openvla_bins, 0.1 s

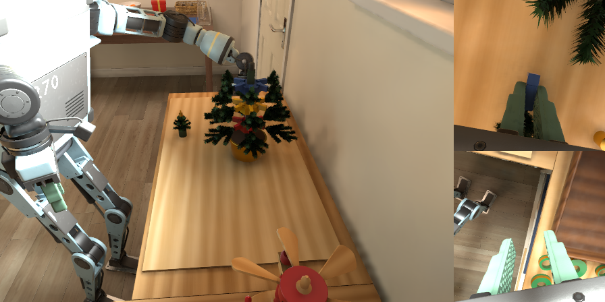R -310 85 552, 0 79 61, 49 53 -69, 34. L 76 -163 1272, 2 95 32, -100 4 -7, 11. Base. Camera 700, 0 -79 -61

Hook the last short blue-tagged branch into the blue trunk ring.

128 128 128 128 128 128 78 128 109 115 128 128 128 0 128 128 128
